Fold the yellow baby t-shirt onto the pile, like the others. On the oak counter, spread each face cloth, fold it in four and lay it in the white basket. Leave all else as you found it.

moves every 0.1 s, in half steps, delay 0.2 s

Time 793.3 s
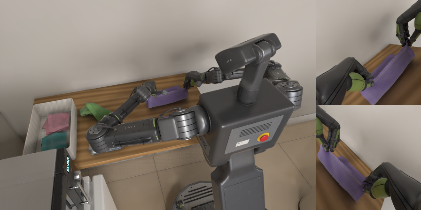C545 R532713500469594517441467574000t514538625i521554627m504550626r487547622l472549609e637681489 L488714485516593532494533406000t515461626i521448626m503450627r488453622l473451609e439674382

R514528466 L509528466504504500500
R514530466502496501500 L509528466504504500500
R514530466503496502500 L509528466503504502500
R514528466502496504500 L509528466503504502500
R514528466501496503500 L511528467
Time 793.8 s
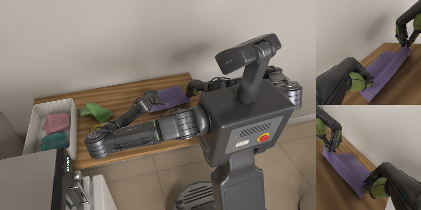C545 R535721491467593518439464571000t514538625i521554627m504550626r487547622l472549609e640687486 L491723477517592534491536407000t515461626i521448626m503450627r488453622l473451609e439673375

R514526466501496503500 L511526467503504499500
R515526464502496504500e514520485 L510526464504504500500
R515526464503496502500 L510526464504504500500
R515524464502496501500 L510524464
R516522463501498503500 L511522462502502501500
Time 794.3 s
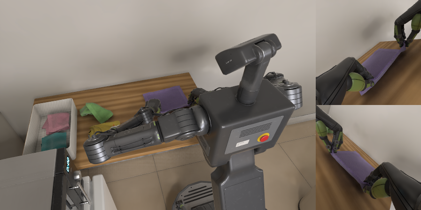C545 R537728483464591519438461568000t515538625i521554627m504550627r487547622l472549609e644694482 L493730469519591536489539409000t515461626i521448626m503450627r488453622l473451609e440672369

R515520464501498503500 L512518465502502501500
R510512476 L509510477502502501500
hold
hold
hold
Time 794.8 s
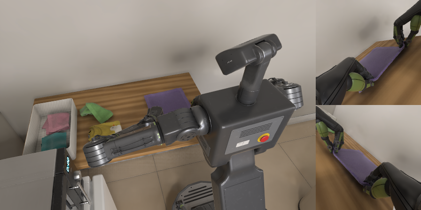C545 R540734475462591520437460566000t515538625i521554627m504550627r487547622l472549609e646700477 L496735461520590538487541410000t515461626i521448626m503450627r488453622l473451609e440672365

R505498496t503523491i499484494 L499498494497500501500i499513495m501508496
R507496493498500499500t502513495i500493497m500500498r500507501l498507501 L501496491t501485494i499505498m501500498r499493501l498493501
R508494491t501494499i500509500m499510499r499517501l498516501 L502496489497500501500t500506498i500487501m501490498r499479502l497482502
R508494491497500498500t500481499i499518499m499522500r499528501l500527500 L502496489496500502500t499521499i499478500m501478500r499471501l499476500
R508496491498500496500t499477500i498520498m500524499r500518500 L502494489496500502500t500523499i500478498m500476500r500481500
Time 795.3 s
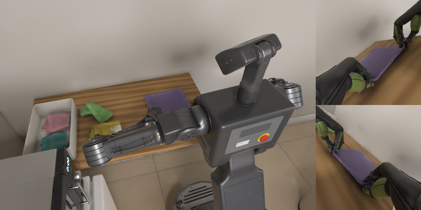C545 R540734474463591519437461567000t516539625i522556627m504552626r487551622l471553610e646700477 L496735460520591537486540409000t516461626i521448626m504449626r487449622l472447610e440670365

R505494491498500496500m500516499r502508499 L505494489497500501500r501492498
R504494490497500498500t500494500i500506499r501505499l501505499 L505496489496500500500i500494499m500493499r501497498l502493499
R505496491497500498500t500499500e499492506 L504496490494500501500i500499500r501497499
R508496491497500498500 L504496490t500504500l501497500
R508496491497500498500 L504496490497500501500t500501500
